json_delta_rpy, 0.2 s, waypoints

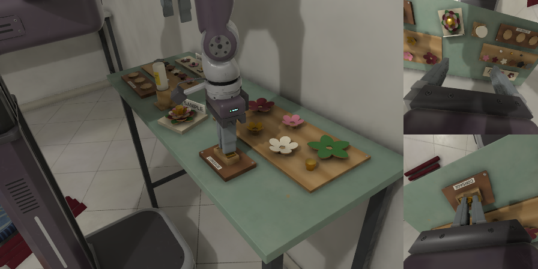R 276 -341 44, -1 1 -100, 21 98 0, 11. L 350 -23 257, 0 0 -100, 0 100 0, 94. Base. Camera -4 -791 423, 37 75 -55, 86 -50 -11

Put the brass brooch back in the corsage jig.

{"right": {"position": {"x": -0.3, "y": 0.1, "z": 4.8}, "rotation": {"roll": -0.4, "pitch": -0.2, "yaw": 1.8}, "grip": 0.00}, "left": {"rotation": {"roll": -0.1, "pitch": -0.1, "yaw": 0.0}}, "base": {"forward": -0.1, "left": 0.0, "turn_left": 0.0}}
